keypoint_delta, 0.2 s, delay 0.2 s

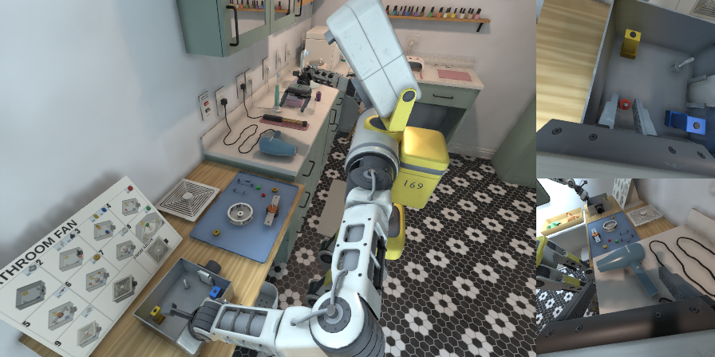R 117 532 1193, -44 57 -69, -85 0 53, 110. L -211 736 252, -45 86 23, 44 0 90, 26. Base. Camera 773, 0 64 76, 100 0 0

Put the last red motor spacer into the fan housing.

L501473501499500501499500501 B500500500
